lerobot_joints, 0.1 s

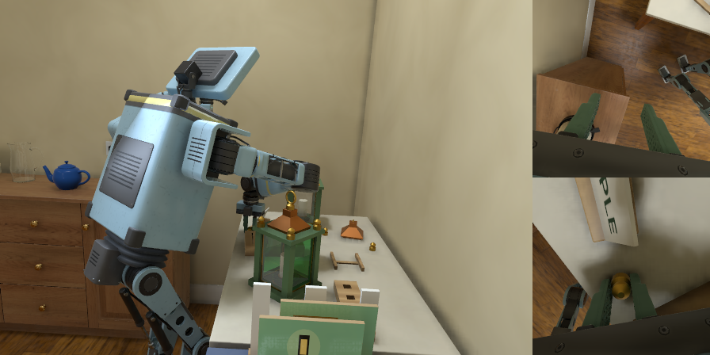R joints 96 17 -104 104 71 -76 63, 385 -26 16, 0 0 -100, 47 -88 0, 25. L joints 137 62 -91 93 -76 111 -11, 469 401 390, 0 0 -100, -70 -72 0, 55. Torso joints 448. Base. Camera -669 -1147 622, 69 68 -24, 71 -70 5
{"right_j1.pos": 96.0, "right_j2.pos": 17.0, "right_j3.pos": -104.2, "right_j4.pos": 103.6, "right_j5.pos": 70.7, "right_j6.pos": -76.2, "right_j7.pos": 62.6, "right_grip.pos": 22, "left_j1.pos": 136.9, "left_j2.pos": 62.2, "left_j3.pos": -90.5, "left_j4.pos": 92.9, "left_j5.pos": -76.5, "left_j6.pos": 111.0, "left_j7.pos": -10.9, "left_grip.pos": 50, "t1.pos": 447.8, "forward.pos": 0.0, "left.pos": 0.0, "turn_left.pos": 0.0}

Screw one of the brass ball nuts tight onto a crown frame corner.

{"right_j1.pos": 96.0, "right_j2.pos": 17.0, "right_j3.pos": -104.2, "right_j4.pos": 103.6, "right_j5.pos": 70.7, "right_j6.pos": -76.2, "right_j7.pos": 62.6, "right_grip.pos": 0, "left_j1.pos": 136.9, "left_j2.pos": 62.1, "left_j3.pos": -90.5, "left_j4.pos": 92.9, "left_j5.pos": -76.5, "left_j6.pos": 111.0, "left_j7.pos": -10.9, "left_grip.pos": 50, "t1.pos": 447.8, "forward.pos": 0.0, "left.pos": -0.1, "turn_left.pos": 0.0}
